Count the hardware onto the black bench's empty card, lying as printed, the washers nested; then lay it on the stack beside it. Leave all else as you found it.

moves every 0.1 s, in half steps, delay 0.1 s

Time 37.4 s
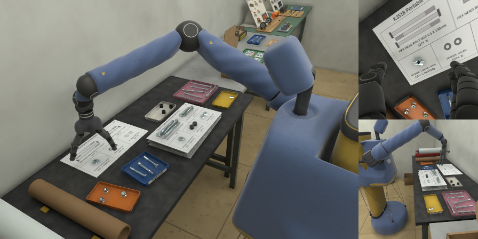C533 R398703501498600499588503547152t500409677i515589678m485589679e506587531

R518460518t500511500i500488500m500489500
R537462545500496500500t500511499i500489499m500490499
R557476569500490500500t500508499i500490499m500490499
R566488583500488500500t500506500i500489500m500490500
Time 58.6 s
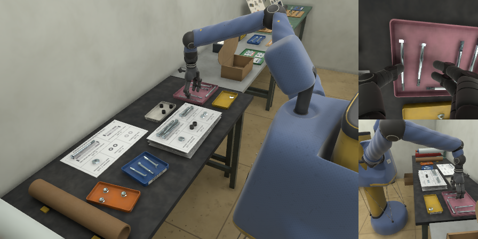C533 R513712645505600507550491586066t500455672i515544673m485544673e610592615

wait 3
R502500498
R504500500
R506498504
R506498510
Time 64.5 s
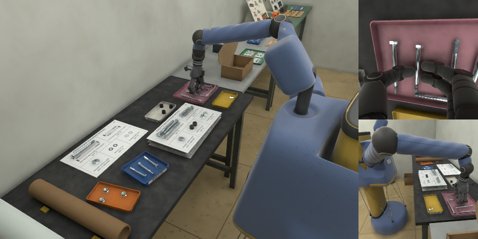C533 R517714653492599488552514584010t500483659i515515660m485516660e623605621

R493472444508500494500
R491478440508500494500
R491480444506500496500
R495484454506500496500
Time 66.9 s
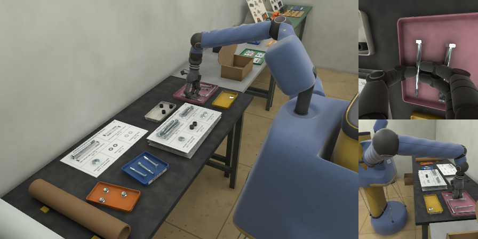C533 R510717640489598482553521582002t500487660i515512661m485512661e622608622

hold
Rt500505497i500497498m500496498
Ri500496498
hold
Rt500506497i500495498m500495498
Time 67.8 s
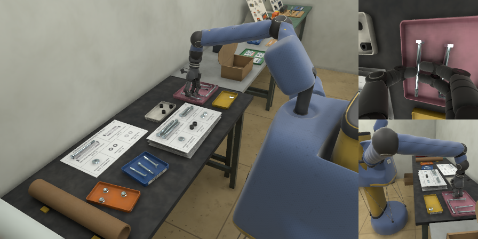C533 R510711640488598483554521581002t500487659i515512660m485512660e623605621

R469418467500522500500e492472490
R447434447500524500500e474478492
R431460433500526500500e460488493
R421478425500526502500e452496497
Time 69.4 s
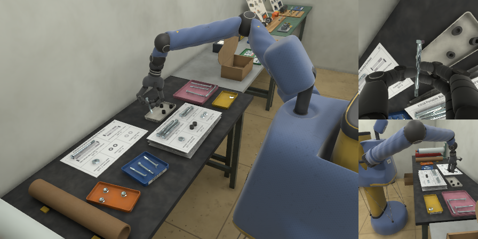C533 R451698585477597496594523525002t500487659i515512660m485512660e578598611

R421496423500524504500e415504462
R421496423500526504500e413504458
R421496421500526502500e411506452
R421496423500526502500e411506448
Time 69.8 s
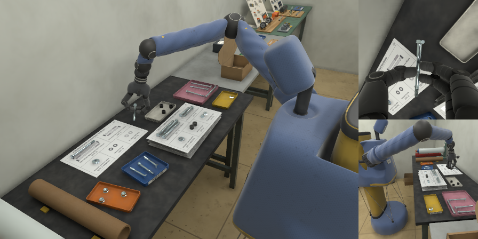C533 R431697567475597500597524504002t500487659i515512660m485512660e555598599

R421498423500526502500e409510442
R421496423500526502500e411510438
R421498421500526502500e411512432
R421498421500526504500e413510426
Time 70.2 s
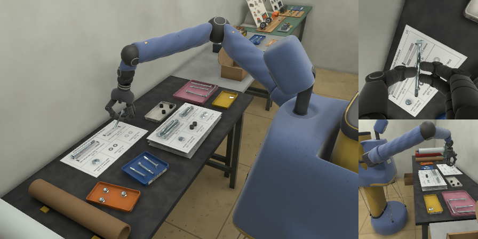C533 R414697551476597505596525485002t500487659i515512660m485512660e536599586

R421498421500524504500
R421498423500524502500
R423504425500526502500e416514408
R425514427502524502500e424502399
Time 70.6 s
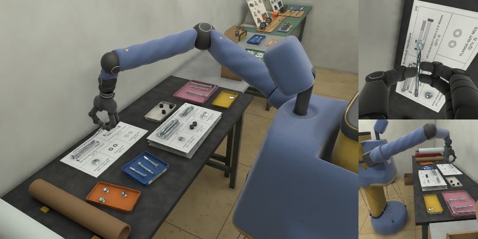C533 R397698536476597509591525467002t500487659i515512660m485512660e518601567

R437522437502522504500e434506409
R451532449502518504500e445524431
R465536465500516502500e459534453
R476534476500512502500
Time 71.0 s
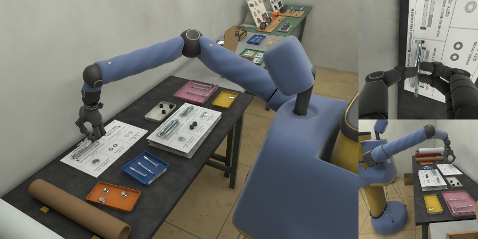C533 R386705525477596513585526455002t500487659i515512660m485512660e507604551

R486522486500508502500
R496510492
hold
hold
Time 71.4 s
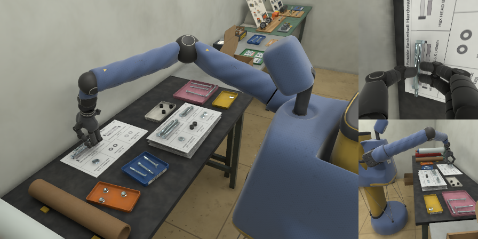C533 R384708523477596513583527452002t500487659i515512660m485512660e504606549

hold
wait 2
R502498500
hold
R502496500
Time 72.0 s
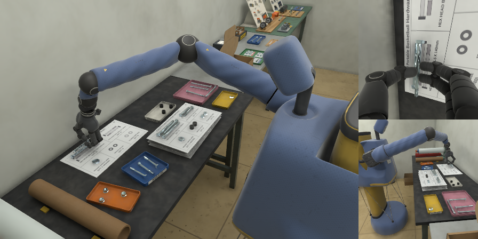C533 R384708523477596513583527452002t500487659i515512660m485512660e504606550

hold
hold
R500512498
R500526498
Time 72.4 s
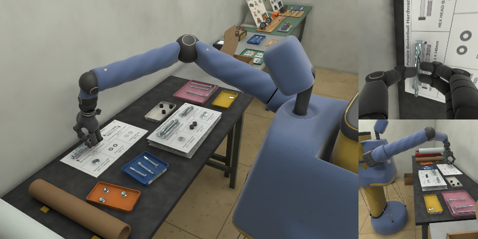C533 R384709523477596513583527452002t500487659i515512660m485512660e504607550

R500534498
R502528498
R504522498
R502514498
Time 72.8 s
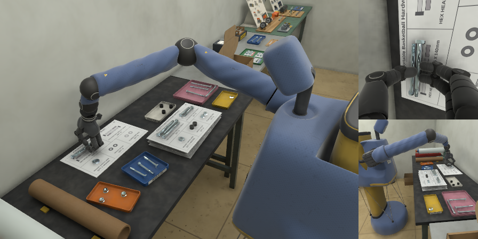C533 R384716523477596513583527452002t500487659i515512660m485512660e503611551

hold
hold
R502496500
hold
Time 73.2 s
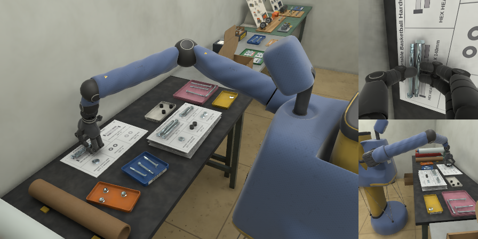C533 R384717523477596513583527452002t500487659i515512660m485512660e503611551

Rt500505497i500496498m500496498
R500498498t500502499i500499499m500499499
Rt500499500i500501500m500501500
Rt500498500i500502500m500502500
Rt500496500i500504500m500504500
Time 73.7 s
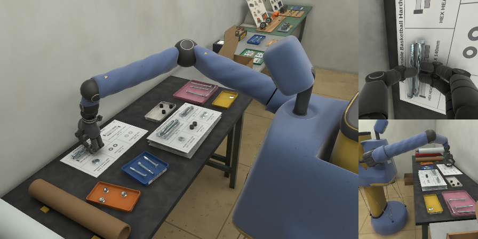C533 R384717523477596513583527452004t500486659i515512660m485512660e503611551

hold
hold
Ri500501500
R502494498
R502474498
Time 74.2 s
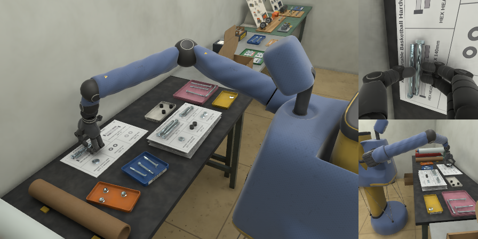C533 R384717523477596513583527452010t500483659i515516660m485516660e503611551

R508452504502496500500
R526442522502490498500
R547446543502482496500
R565460563500478496500
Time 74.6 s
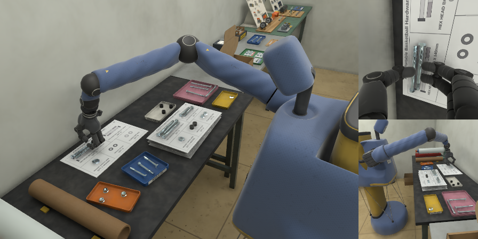C533 R387708527477596514586527456011t500482659i515516660m485516661e509604556

R575476573500476494500e565470577
R579486577500476494500
R579490573502476492500
R579492575502476492500
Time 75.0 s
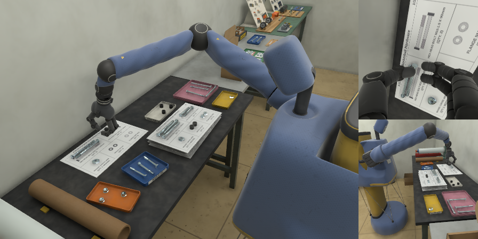C533 R403703542477597510593525472011t500482659i515516660m485516661e524598573

R579490575502476494500
R579490575500476494500e571486561
R579492575502476492500
R579492575502478492500
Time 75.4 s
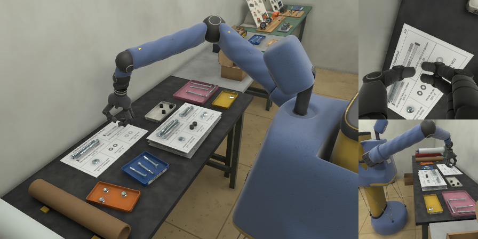C533 R420702559480598508597521490011t500482659i515516660m485516661e540593586

R577492573502478494500
R577490575502476494500
R579490575502476492500e571488539
R579490573500476492500e569488533
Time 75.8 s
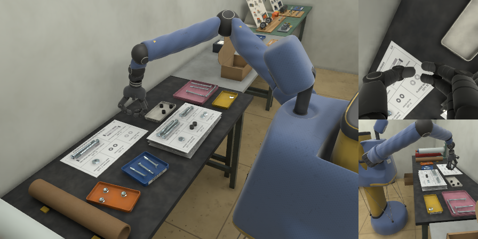C533 R437701575483598506598517507011t500482659i515516660m485516661e557591597

R577492573502476494500e569492533
R577490575502478494500e569494531
R579490575502478492500e567494529
R579490575502476492500e566494525
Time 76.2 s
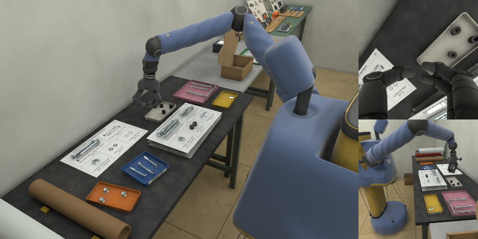C533 R453699591486599504596513524011t500482659i515516660m485516661e573589604

R577492573502476494500e566494523
R577492575502476494500
R577490575502478494500
R579490575502478492500
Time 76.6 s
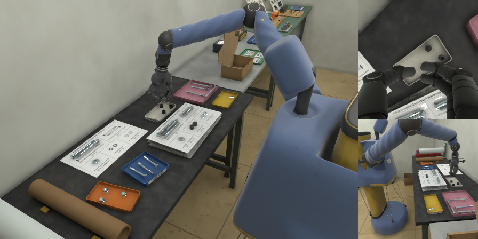C533 R468698605489599503591509539011t500482659i515516660m485516661e585587607

R579490573504476492500
R579490575504476494500e554494507
R579490575502476494500e552494505
R577488573502478494500e548496505
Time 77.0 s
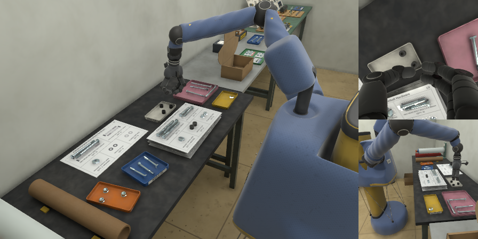C533 R487697624493600502582505557011t500482659i515516660m485516661e602586610

R577490573504478494500e544498507
R579492573504476492500e542498505
R579490573502476492500e538498503
R577490575502476494500e538500503
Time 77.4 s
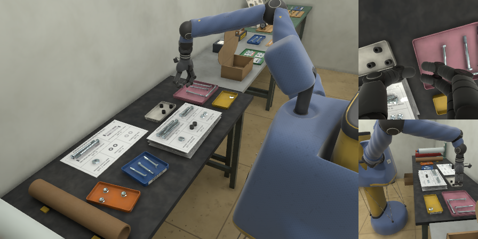C533 R502696638496600503573501569011t500482659i515516660m485516661e610585611

R577490575504478494500
R575490571504478494500
R571492565502478494500
R561490557502482494500
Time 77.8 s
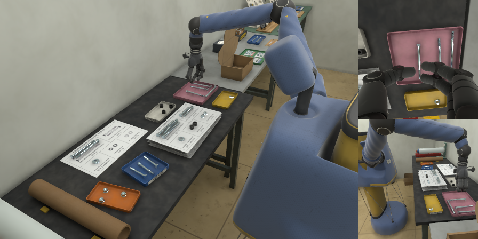C533 R520694656499600503558498581011t500482659i515516660m485516661e621584611

R553492547504486494500
R541494537504488496500e506496498
R530494527502490496500e500496498
R516494514
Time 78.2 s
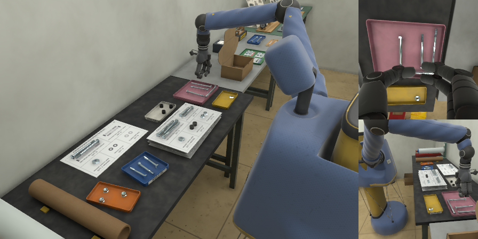C533 R531694666501600504549496587011t500482659i515516660m485516661e624583611

R506496504
hold
hold
hold
hold
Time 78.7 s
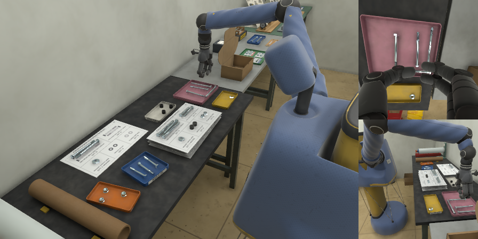C533 R532693668502600504548495588011t500482659i515516660m485516661e624583611

R500496496
R500496494
hold
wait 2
R494512502
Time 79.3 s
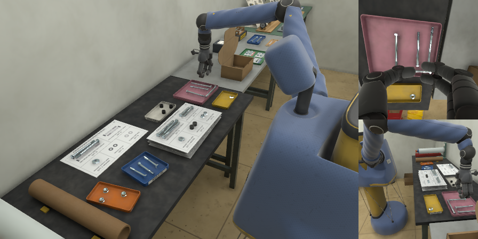C533 R532693667502600504548495588011t500482659i515516660m485516661e624583611

R488532506500498500500
R482550508
R480558510500498500500e479558530
R480558510502498502500e483560530
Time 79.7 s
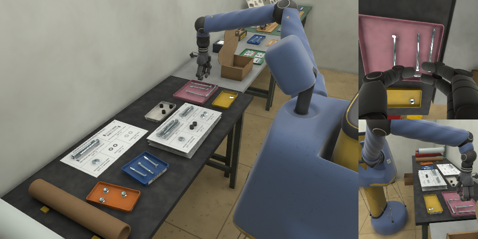C533 R530700669503600504547495588011t500482659i515516660m485516661e621586613

R484556510502498502500
R488546504
R494538500
R498528500
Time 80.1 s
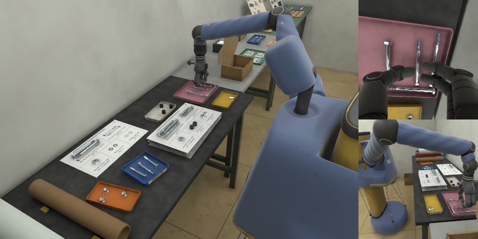C533 R526713671503600505546495589011t500482659i515516660m485516661e617596617

R500518498e500530514
R498508494e504532514
R496500490e502524510
R494496486500498500500e498516506
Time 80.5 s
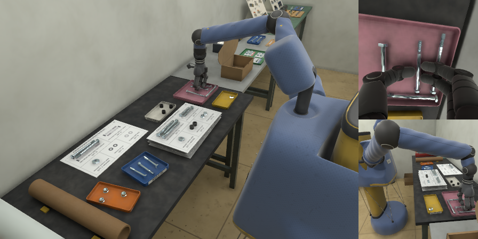C533 R526717671502600505546495589011t500482659i515516660m485516661e618600619

R492494482
R490496478
R490496478
R492496484
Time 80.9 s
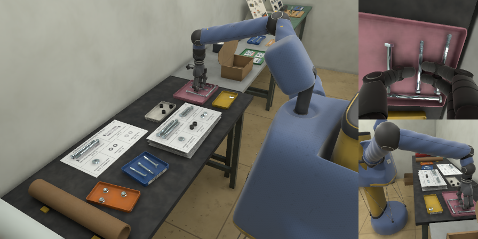C533 R524717667502600505545495589011t500482659i515516660m485516661e618601619

R494496488
hold
hold
hold
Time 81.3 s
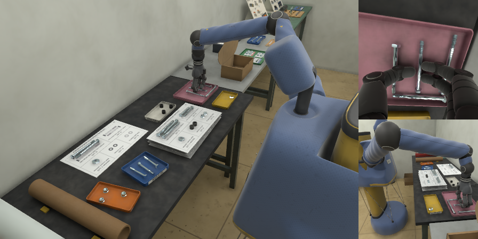C533 R523717666502600505545495589011t500482659i515516660m485516661e618601619

R504482502
R510466508
R524462524498500502500
R537472539
